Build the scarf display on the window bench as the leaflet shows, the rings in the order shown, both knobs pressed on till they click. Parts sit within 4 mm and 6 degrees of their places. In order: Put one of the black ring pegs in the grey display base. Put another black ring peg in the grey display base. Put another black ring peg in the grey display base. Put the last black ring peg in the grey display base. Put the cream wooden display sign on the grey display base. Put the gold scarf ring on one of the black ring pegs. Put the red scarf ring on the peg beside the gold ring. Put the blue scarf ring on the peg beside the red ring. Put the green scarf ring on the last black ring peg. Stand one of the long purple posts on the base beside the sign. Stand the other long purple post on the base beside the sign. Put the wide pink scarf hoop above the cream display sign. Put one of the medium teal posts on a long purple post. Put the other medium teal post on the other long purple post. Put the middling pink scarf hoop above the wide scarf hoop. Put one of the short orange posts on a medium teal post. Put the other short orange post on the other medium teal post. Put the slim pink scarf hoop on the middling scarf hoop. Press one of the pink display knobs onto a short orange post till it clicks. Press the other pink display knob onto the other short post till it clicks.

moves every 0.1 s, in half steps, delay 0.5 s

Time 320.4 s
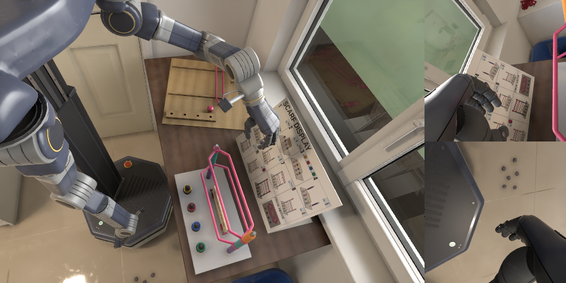C558 R419800309424558529541578452096t515488623i521606624m504606625r487607622l472604602e419677313 L548652352501600498419502558031t515476624i521430626m504430625r487430622l472428609e508639435

L511524603500476500500
L511524603502476501500
L512524601502476501500
L512522599500476500500e450514524
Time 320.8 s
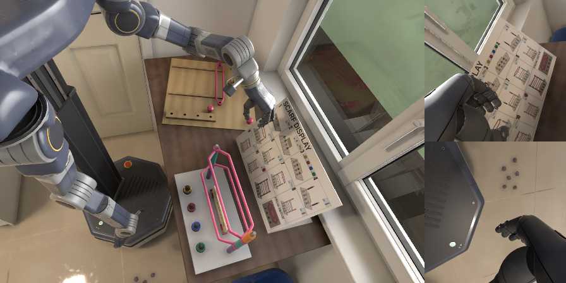C558 R419800309424558529541578452096t515488623i521606624m504606625r487607622l472604602e419677312 L551658375501600499409501542031t515476624i521430626m504430625r487430622l472428609e497646448

Re500500494 L512522601500476500500e453510520
L509524602502476501500e456510515
L511524603502476501500e461508512
L512522601500476500500e466506509
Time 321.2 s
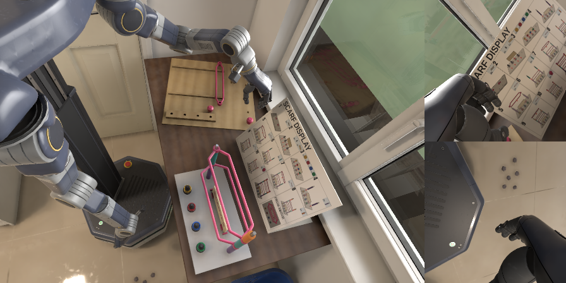C558 R419800309424558529541578452096t515488623i521606624m504606625r487607622l472604602e419677313 L554663398501600499403501524031t515476624i521430626m504430625r487430622l472428609e484651457

L512522601500476500500e471504509
L512522601502476501500e477502508
L510522600502476501500e481500507
L510522600501476498500e485498508
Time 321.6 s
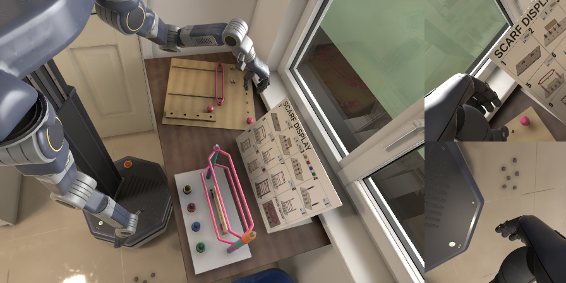C558 R419800309424558529541578452096t515488623i521606624m504606625r487607622l472604602e419677313 L557670424500600500400501503031t515476624i521430626m504430625r487430622l472428609e470655462

L512522601501478498500e491494510
L511522603502478501500e497492510
L512522601502478501500e501490511
L511522598501480498500e505486512
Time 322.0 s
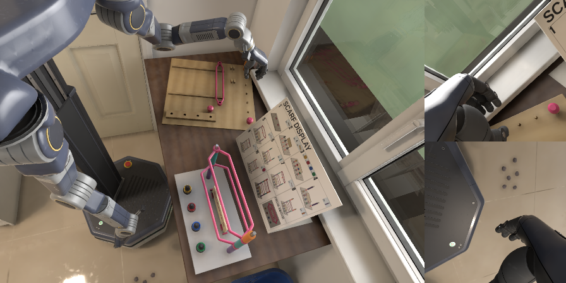C558 R419800309424558529541578452096t515488623i521606624m504606625r487607622l472604602e419677312 L560674444500600499401500487031t515476624i521430626m504430625r487430622l472428609e466656463

L510522600501480498500e509484513
L510524600502480501500e515480512
L512522601502480499500e522478512
L513528597502480499500e526476509
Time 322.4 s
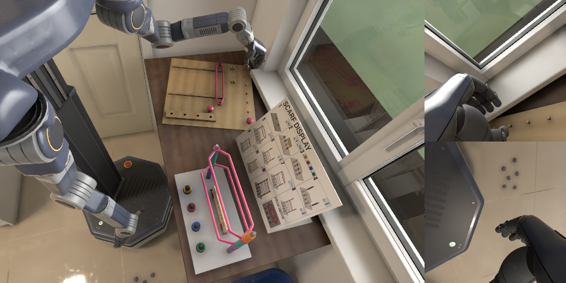C558 R419800309424558529541578452096t515488623i521606624m504606625r487607622l472604602e419677313 L563681470500600500405499468031t515476624i521430626m504430625r487430622l472428609e464654466

L510538592502482501500
L508546569501486498500
L503550536501490498500
L501540513502494499500
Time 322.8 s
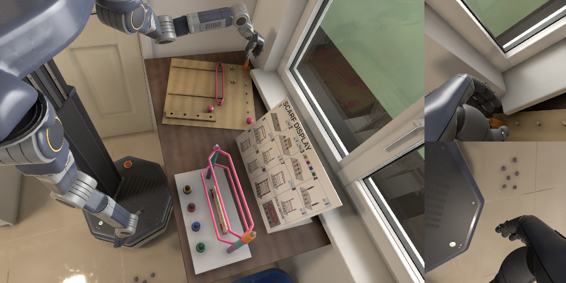C558 R419800309424558529541578452096t515488623i521606624m504606625r487607622l472604602e419677313 L566686490499600499411499455031t515476624i521430626m504430625r487430622l472428609e466650468

L500518500
hold
hold
hold
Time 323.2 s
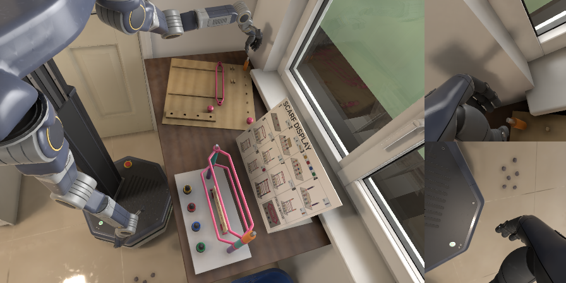C558 R419800309424558529541578452096t515488623i521606624m504606625r487607622l472604602e419677313 L568694510500600499417499444031t515476624i521430626m504430625r487430622l472428609e473645469

hold
hold
L498498493
hold
